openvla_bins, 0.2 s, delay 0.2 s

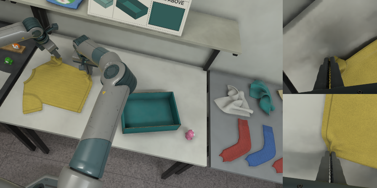R -293 -124 1159, -11 38 92, -97 -23 -2, 4. L -478 -221 1159, 2 29 96, 72 66 -22, 5. Base. Camera 1745, 14 -52 -84

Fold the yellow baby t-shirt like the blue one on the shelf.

128 131 122 140 130 129 11 127 134 114 136 129 129 11 128 128 128
